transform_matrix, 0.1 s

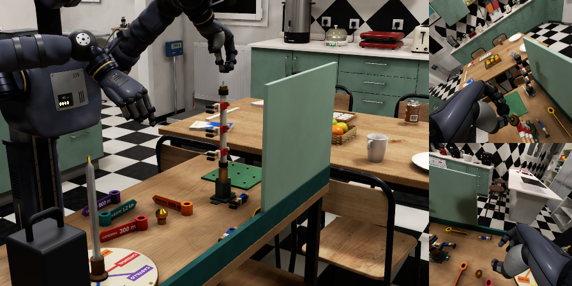R 560 -131 293, 7 40 -91, 98 -17 0, 17, tips 15 24 124, 15 70 125, 7 44 74, -10 40 66, -21 39 60. L 591 156 386, 14 1 -99, 9 -100 0, 23, tips 15 -27 124, 24 -65 125, 6 -65 125, -10 -43 56, -22 -42 51. Base. Camera 1373 -966 600, -56 77 -30, 81 59 0
right matrix: 0.160 0.985 0.069 0.560 0.900 -0.174 0.401 -0.131 0.406 -0.002 -0.914 0.293; gripper: 0.017; thumb: 0.015 0.024 0.124; index: 0.015 0.070 0.125; middle: 0.007 0.044 0.074; ring: -0.010 0.040 0.066; little: -0.021 0.039 0.060
left matrix: 0.986 0.089 0.140 0.591 0.088 -0.996 0.014 0.156 0.141 -0.002 -0.990 0.386; gripper: 0.023; thumb: 0.015 -0.027 0.124; index: 0.024 -0.065 0.125; middle: 0.006 -0.065 0.125; ring: -0.010 -0.043 0.056; little: -0.022 -0.042 0.051
base: 0.000 0.000 0.000

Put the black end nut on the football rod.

right matrix: 0.160 0.985 0.068 0.560 0.900 -0.174 0.400 -0.130 0.406 -0.002 -0.914 0.293; index: 0.015 0.069 0.125; middle: 0.007 0.043 0.074
left matrix: 0.986 0.089 0.139 0.593 0.088 -0.996 0.013 0.144 0.140 -0.001 -0.990 0.375; gripper: 0.008; thumb: 0.016 -0.044 0.120; index: 0.022 -0.057 0.123; middle: 0.006 -0.056 0.122; ring: -0.010 -0.043 0.055; little: -0.021 -0.041 0.051
